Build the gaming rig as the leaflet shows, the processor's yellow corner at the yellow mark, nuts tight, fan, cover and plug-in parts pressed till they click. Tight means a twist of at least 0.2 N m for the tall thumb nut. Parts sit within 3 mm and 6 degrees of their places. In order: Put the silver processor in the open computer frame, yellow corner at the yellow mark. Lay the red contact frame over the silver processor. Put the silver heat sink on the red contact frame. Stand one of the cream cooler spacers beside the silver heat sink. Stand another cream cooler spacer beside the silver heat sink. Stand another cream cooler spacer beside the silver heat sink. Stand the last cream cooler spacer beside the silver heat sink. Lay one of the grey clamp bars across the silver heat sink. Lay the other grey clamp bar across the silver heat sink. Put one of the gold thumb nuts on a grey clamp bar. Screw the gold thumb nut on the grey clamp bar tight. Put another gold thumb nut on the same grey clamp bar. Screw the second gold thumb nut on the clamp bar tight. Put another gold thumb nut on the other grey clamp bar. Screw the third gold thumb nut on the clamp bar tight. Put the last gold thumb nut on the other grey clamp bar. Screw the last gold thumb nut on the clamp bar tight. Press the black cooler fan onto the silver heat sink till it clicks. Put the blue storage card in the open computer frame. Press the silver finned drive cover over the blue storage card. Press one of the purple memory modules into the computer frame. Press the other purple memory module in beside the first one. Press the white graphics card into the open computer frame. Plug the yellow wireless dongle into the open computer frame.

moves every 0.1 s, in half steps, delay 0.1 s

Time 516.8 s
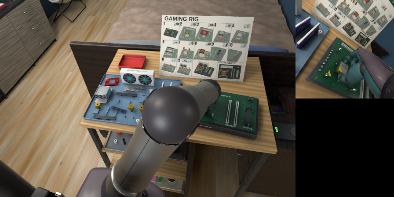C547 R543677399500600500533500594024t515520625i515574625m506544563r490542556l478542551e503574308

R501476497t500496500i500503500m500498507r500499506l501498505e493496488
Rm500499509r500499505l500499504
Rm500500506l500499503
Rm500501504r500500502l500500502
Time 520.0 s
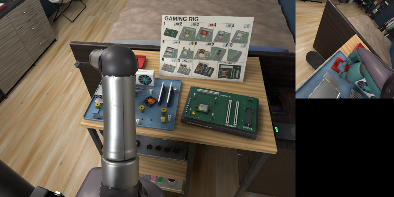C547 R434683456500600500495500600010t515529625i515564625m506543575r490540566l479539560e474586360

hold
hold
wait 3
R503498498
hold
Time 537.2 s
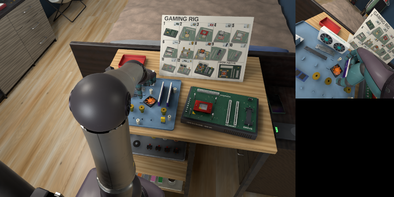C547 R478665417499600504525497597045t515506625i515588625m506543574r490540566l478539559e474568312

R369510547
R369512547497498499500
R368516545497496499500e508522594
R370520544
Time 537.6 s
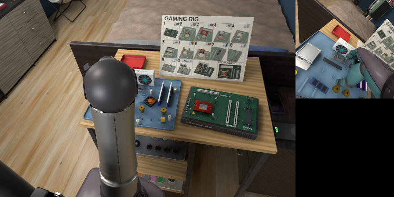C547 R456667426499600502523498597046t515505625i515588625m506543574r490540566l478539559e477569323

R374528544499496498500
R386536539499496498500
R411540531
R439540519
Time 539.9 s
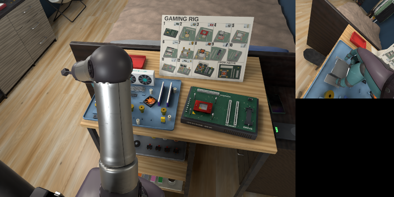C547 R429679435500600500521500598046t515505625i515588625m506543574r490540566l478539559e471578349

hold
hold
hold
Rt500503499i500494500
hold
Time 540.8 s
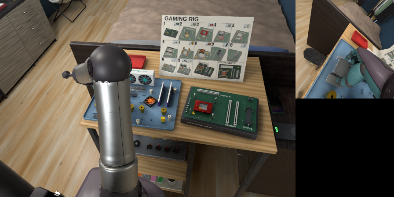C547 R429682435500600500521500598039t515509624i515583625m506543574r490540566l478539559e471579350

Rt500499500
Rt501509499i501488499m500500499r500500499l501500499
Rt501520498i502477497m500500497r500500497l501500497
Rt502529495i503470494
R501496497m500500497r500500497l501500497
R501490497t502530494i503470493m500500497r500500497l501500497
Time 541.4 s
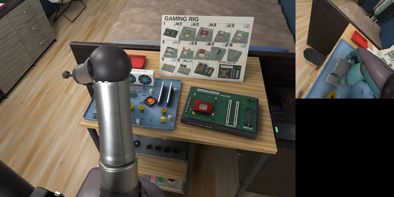C547 R429682435500600500521500598034t515513624i515580625m506543572r490540563l479539557e471579350

R501486497m500500497
R502478499m500500497r500500497l500500498
R502480499
Rm500500497r500501497l500501498
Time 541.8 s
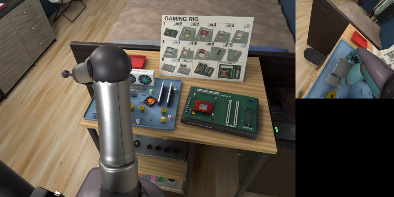C547 R429681435500600500521500598033t515513625i516580625m506543568r491540560l479539554e471579349

R502490496
Rm500500497
Rm500501497r499501499l500501499
R502496499
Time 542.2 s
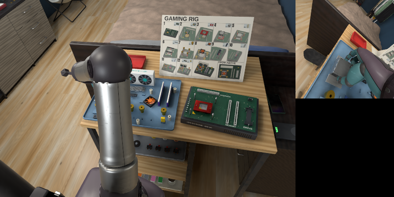C547 R429679435500600500521500598034t515513625i516580625m506543565r491541558l479540552e471578348

R502494499
R505478497m500501499r500501499l500501499
R515456493e517490478
R538432486500502500500
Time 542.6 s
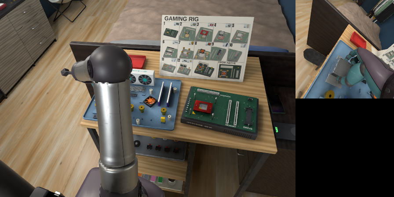C547 R429678435500600500521500598034t515513625i516580625m506545563r490541557l479541551e471578348

R565418477
R595418468498504501500
R611426463498504501500
R623440460
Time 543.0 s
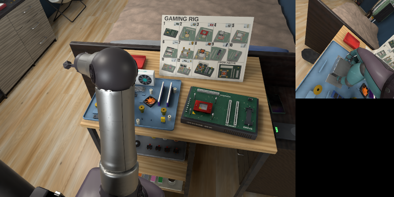C547 R438667432500600500522500598034t515513625i516580625m506545562r490542556l478542551e476573337

R627450458500504500500
R631456458500504500500
R633462457500506500500
R634468456500506500500
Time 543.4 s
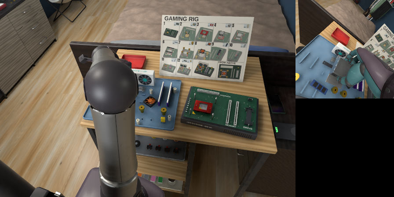C547 R459658426500600500524500597034t515513625i516580625m506545562r490542556l478542551e477569320

R634472456500506500500
R635474456
R637478456499504498500
R637482456499504498500
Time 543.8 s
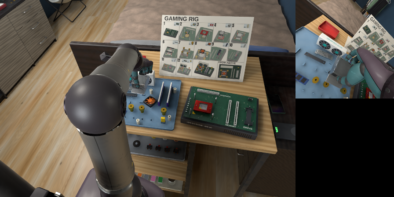C547 R481653419499600500527500596034t515513625i516580625m506545562r490542556l478542551e472567310

R637484456500506500500
R636486454500506500500
R638490453
R638494453499504498500
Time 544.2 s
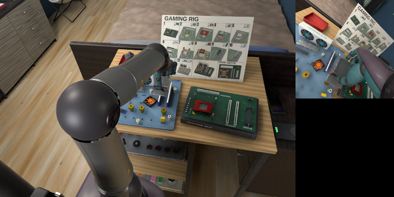C547 R504651412499600500530500595034t515513625i516580625m506545562r490542556l478542551e470567307

R639498455500504500500
R636504454500506500500t504530493r500501499
R630516456e561506512
R606542463500504500500
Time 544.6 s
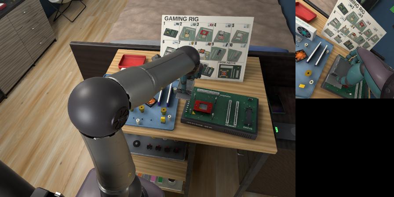C547 R527650404499600499533501595034t515513625i516580625m506545562r490542556l478542551e475567309

R578566474
R542578484
R516570492
R502544496
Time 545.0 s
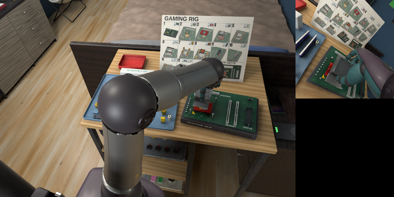C547 R542660399499600499534501594034t517513624i515580625m506545562r490543556l478542551e486569311

Rt501530493
hold
hold
hold
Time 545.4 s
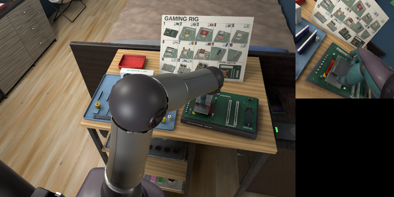C547 R543666399499600499534501594034t517514624i515580625m506545562r490543556l478542551e489570312

hold
R497498499
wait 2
Rt500530493
hold
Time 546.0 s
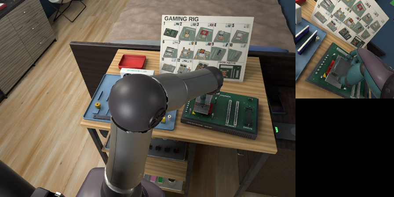C547 R543666399499600499534501594034t517514624i515580625m506545562r490543556l478542551e489570312

hold
R499500498501498497500
R501504497501496497500
R501506497
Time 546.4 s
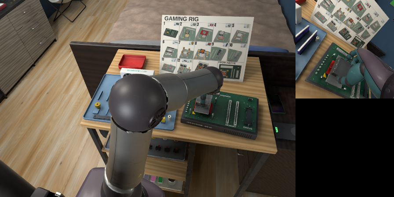C547 R543666399500600500534501594034t515514624i515580625m506545562r490543556l478542551e489570312

R501506497
R501506497
R499506498
R499506498
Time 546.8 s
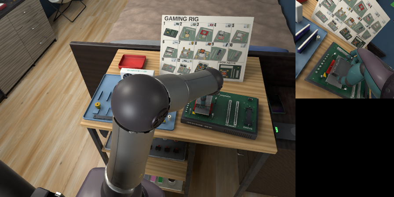C547 R543667399500600500533500595034t515514624i515580625m506545562r490543556l478542551e490570312

R499506498
hold
hold
hold
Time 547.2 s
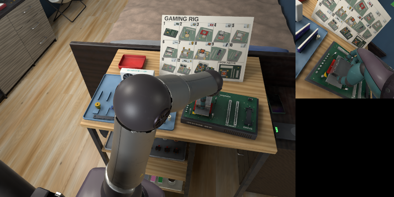C547 R543669399500600500533500595034t515514624i515580625m506545562r490543556l478542551e491570313

hold
Rt501515498i501485498
Rt499500500i500499500
Rt500498500i500502500
Rt500496500i500504500
Rt500493500i500507500m500499503r500499502l500499501
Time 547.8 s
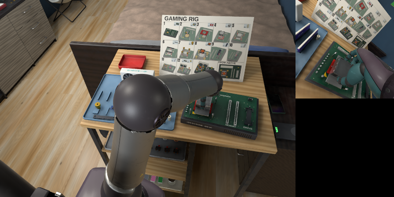C547 R543669399500600500533500595037t515511624i515582625m506545562r490543556l478542551e491570313

Rm500499506r500498506l500498505
Rt501498500i500502500r500499504l500499504
Ri500499500m500500506r500499503l501498504
R499492498t500502500m500500506r500499505l501499504
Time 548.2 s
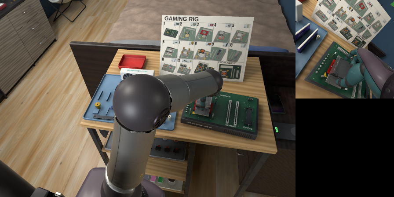C547 R543668399500600500533500595046t515505624i515588625m506544567r490541560l478540554e491570313

R499480498m500499505l501499504
R499468498r500500504
R501464497
R501470497m500500501l500500501
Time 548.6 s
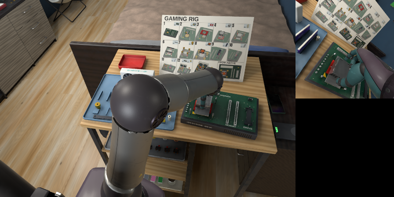C547 R543666399500600500533500595043t515507624i515587625m506543574r490540565l479539559e490570312

hold
hold
R499498498
hold
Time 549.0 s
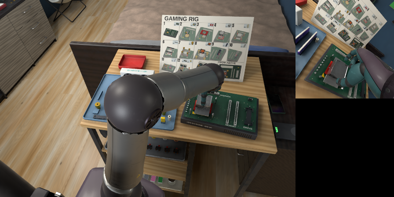C547 R543662399500600500533500595043t515507624i515587625m506543574r490540566l479539560e488569312

hold
Ri500501500
Rt500496501i502506501m500501512
Rt500489500i505513500m499512532
Rt500484499i506515499m499542547
Rt500485498i506511499m500554538
Ri504507499m501549517
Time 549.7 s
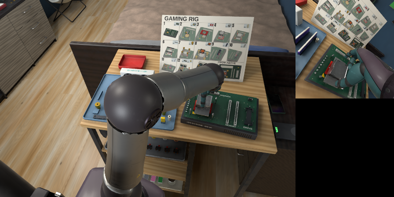C547 R543662399500600500533500595065t515497625i520599626m505556608r490540566l479539560e488569312

Rm501528502
hold
hold
R488492507499490498500t500511502i500488501m500489500
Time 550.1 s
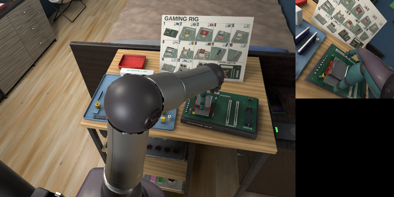C547 R543662399500600500533500595096t515488623i524605625m506606626r490540566l479539560e488569312

R471486518500480496500
R445484533499464491500t500515501i500489500m500489500
R425490546499452487500t500510500i500491500m500489500
R406496557500438484500t500509500i500490500m500488500
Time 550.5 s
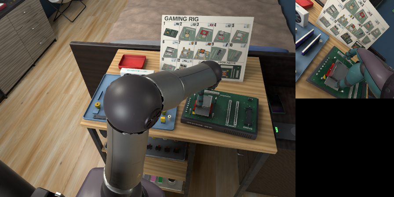C547 R539661402503600499524500597079t515499625i523592626m506595626r490540566l479539560e487569312

R396502563500430481500t500510500i500489500m500488500
R391508567502426480500t500510500i500490500m500488500
R389514568503424482500t500509500i500489500m501488500
R387520569506424482500t500509500i500488500m501487500
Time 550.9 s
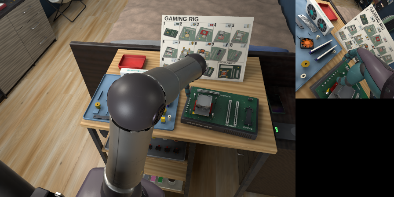C547 R523661412513599502486500599053t515512625i523580626m506580626r490540566l479539560e489570313

R388526566508424483500t500509500m500489500
R388534566511424484500t500511499i500493499m500494499
R391542564512426486500t501505499i500495499m500496499
R401556560513430487500t502517495i499489497m500490496r500500498l500501498
